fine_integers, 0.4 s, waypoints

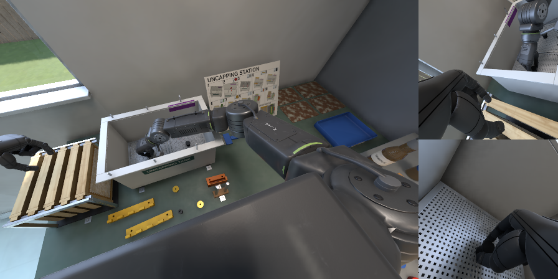R 485 149 64, 4 5 -100, 26 96 6, 5, tips 13 28 104, 13 53 105, 5 38 53, -8 36 47, -18 35 43. L 423 360 295, 0 0 -100, -82 58 0, 21, tips 13 -16 104, 13 -63 105, 5 -37 62, -8 -34 56, -18 -33 50. Base. Head -19 57. Camera 119 -20 648, 51 -18 -84, -33 -94 0
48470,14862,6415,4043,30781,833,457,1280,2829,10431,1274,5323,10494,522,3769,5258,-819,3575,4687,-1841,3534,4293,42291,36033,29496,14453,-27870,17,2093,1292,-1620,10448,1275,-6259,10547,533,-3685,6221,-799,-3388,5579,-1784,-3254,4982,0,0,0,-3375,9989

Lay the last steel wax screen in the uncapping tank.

48426,14844,6421,4047,30774,842,982,1274,2433,10455,1257,5641,10525,520,3777,5259,-830,3502,4751,-1791,3452,4355,42280,36011,29512,14457,-27877,-1,2092,1314,-1585,10451,1269,-6238,10548,532,-3689,6235,-801,-3391,5594,-1769,-3265,4964,-2,-3,0,-3364,9988
